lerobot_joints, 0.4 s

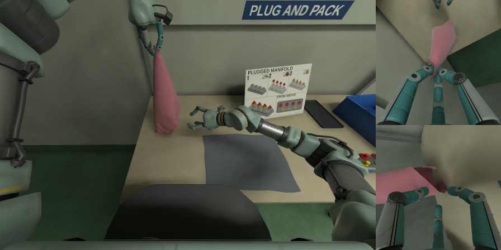R joints 57 40 -70 108 -133 44 27, 559 -26 126, 45 72 -53, -67 -12 -74, 44, tips 0 -30 146, 26 15 147, -26 15 146. L joints 120 14 -98 52 -116 122 172, 628 127 424, 19 1 -98, -98 7 -19, 0, tips 0 3 148, 8 -7 148, -7 -4 148. Torso joints 389. Base. Head 0 48. Camera 106 -1 602, 66 0 -75, 0 -100 0
{"right_j1.pos": 57.0, "right_j2.pos": 39.9, "right_j3.pos": -69.7, "right_j4.pos": 108.3, "right_j5.pos": -132.8, "right_j6.pos": 43.9, "right_j7.pos": 26.5, "right_grip.pos": 31, "right_thumb_x.pos": 0.0, "right_thumb_y.pos": -30.1, "right_thumb_z.pos": 146.1, "right_index_x.pos": 26.0, "right_index_y.pos": 15.1, "right_index_z.pos": 146.5, "right_middle_x.pos": -26.2, "right_middle_y.pos": 15.3, "right_middle_z.pos": 146.2, "left_j1.pos": 119.5, "left_j2.pos": 13.6, "left_j3.pos": -98.2, "left_j4.pos": 51.9, "left_j5.pos": -115.7, "left_j6.pos": 121.8, "left_j7.pos": 172.4, "left_grip.pos": 0, "left_thumb_x.pos": 0.0, "left_thumb_y.pos": 3.3, "left_thumb_z.pos": 148.1, "left_index_x.pos": 7.9, "left_index_y.pos": -7.0, "left_index_z.pos": 148.5, "left_middle_x.pos": -6.9, "left_middle_y.pos": -4.2, "left_middle_z.pos": 148.4, "t1.pos": 389.3, "forward.pos": 0.0, "left.pos": 0.0, "turn_left.pos": 0.0, "pan.pos": 0.0, "tilt.pos": 48.0}

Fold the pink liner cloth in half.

{"right_j1.pos": 57.0, "right_j2.pos": 39.9, "right_j3.pos": -69.7, "right_j4.pos": 108.4, "right_j5.pos": -132.8, "right_j6.pos": 43.9, "right_j7.pos": 26.5, "right_grip.pos": 31, "right_thumb_x.pos": 0.0, "right_thumb_y.pos": -29.4, "right_thumb_z.pos": 146.0, "right_index_x.pos": 26.2, "right_index_y.pos": 14.8, "right_index_z.pos": 146.7, "right_middle_x.pos": -25.8, "right_middle_y.pos": 15.0, "right_middle_z.pos": 146.3, "left_j1.pos": 119.5, "left_j2.pos": 13.6, "left_j3.pos": -98.2, "left_j4.pos": 51.9, "left_j5.pos": -115.7, "left_j6.pos": 121.8, "left_j7.pos": 172.4, "left_grip.pos": 9, "left_thumb_x.pos": 0.0, "left_thumb_y.pos": -13.6, "left_thumb_z.pos": 138.0, "left_index_x.pos": -12.2, "left_index_y.pos": 7.4, "left_index_z.pos": 134.7, "left_middle_x.pos": 13.5, "left_middle_y.pos": 7.7, "left_middle_z.pos": 134.2, "t1.pos": 389.3, "forward.pos": 0.0, "left.pos": 0.0, "turn_left.pos": 0.0, "pan.pos": 0.0, "tilt.pos": 48.0}
